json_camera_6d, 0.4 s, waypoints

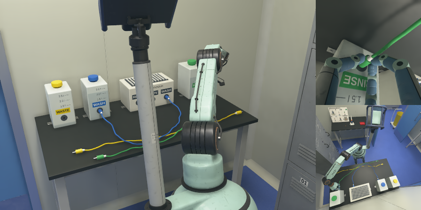R 245 -83 1739, -34 71 61, -81 10 -57, 10, tips 0 -15 145, 9 9 143, -2 11 143. Base. Camera 1521, -1 -90 -43
{"arm": {"position": [0.245, -0.083, 1.739], "rotation": [0.472, 0.692, -0.547, -0.814, 0.103, -0.572], "gripper": 0.010, "thumb": [0.000, -0.015, 0.145], "index": [0.009, 0.009, 0.143], "middle": [-0.002, 0.011, 0.143]}, "base": [0.000, 0.000, 0.000]}

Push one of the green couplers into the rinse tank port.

{"arm": {"position": [0.244, -0.085, 1.741], "rotation": [0.475, 0.690, -0.546, -0.812, 0.103, -0.575], "gripper": 0.013, "thumb": [0.000, 0.009, 0.131], "index": [-0.015, -0.009, 0.124], "middle": [0.017, -0.009, 0.123]}, "base": [0.000, 0.000, 0.000]}
